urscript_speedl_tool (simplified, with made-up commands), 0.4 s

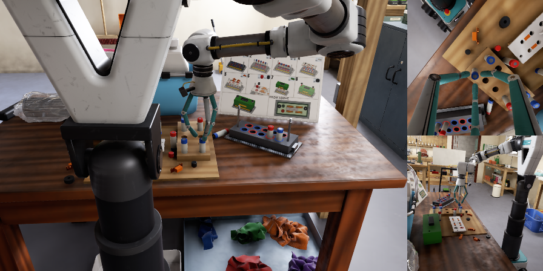R -3 501 935, -1 100 0, -29 0 96, 30, tips 0 -21 200, 19 11 199, -19 11 200. Base. Camera 596, 0 47 88, 100 0 0

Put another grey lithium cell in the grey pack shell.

speedl(in_tool([-0.001, -0.001, 0.047, 0.00, 0.00, 0.00]), a=5)
rq_move(210)
set_thumb([0.000, 0.000, 0.000])
set_index([0.000, 0.000, 0.000])
set_middle([0.000, 0.000, 0.000])
set_base([0.000, 0.000, 0.000])
